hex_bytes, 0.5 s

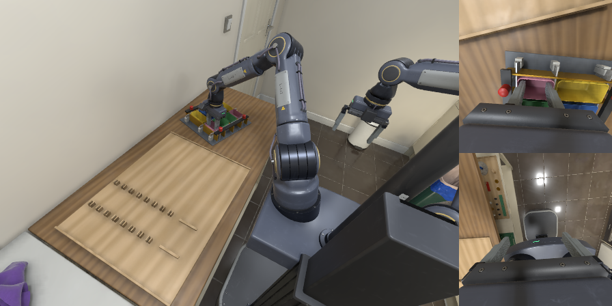R 498 411 581, 0 100 0, 90 0 -43, 110. L 12 647 832, 0 100 0, -73 0 68, 41. Base. Camera 695, 10 70 71, 99 -15 0

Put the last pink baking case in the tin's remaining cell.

8008008008008008000008007FB802808803800ABB800800800
